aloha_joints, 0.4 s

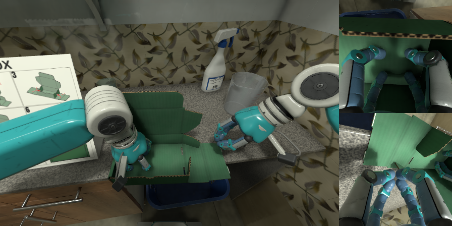R joints 5 18 -19 108 45 -88 -41, 353 -144 80, 7 51 -86, 31 81 50, 7, tips 0 -10 123, 10 0 123, 0 10 123, -10 0 123. L joints 23 19 -56 99 28 -90 21, 325 94 19, 6 -5 -100, -75 66 -8, 42, tips 0 27 125, 28 0 123, 0 -28 123, -30 0 123. Torso joints 647. Base. Head 0 45. Camera 155 0 384, 71 0 -71, 0 -100 0
[0.404, 0.339, -0.970, 1.729, 0.492, -1.576, 0.362, 0.33, 0.000, 0.027, 0.125, 0.028, 0.000, 0.123, 0.000, -0.028, 0.123, -0.030, 0.000, 0.123, 0.093, 0.311, -0.337, 1.891, 0.777, -1.538, -0.724, 0.05, 0.000, -0.010, 0.123, 0.010, 0.000, 0.123, 0.000, 0.010, 0.123, -0.010, 0.000, 0.123, 0.647, 0.000, 0.000, 0.000, 0.001, 0.784]

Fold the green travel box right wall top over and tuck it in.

[0.391, 0.344, -0.973, 1.713, 0.477, -1.530, 0.357, 0.32, 0.000, 0.025, 0.126, 0.028, 0.000, 0.123, 0.000, -0.028, 0.123, -0.023, 0.000, 0.122, 0.132, 0.266, -0.266, 1.725, 0.847, -1.472, -0.718, 0.05, 0.000, -0.010, 0.123, 0.010, 0.000, 0.123, 0.000, 0.010, 0.123, -0.010, 0.000, 0.123, 0.646, 0.000, 0.000, 0.000, 0.001, 0.784]
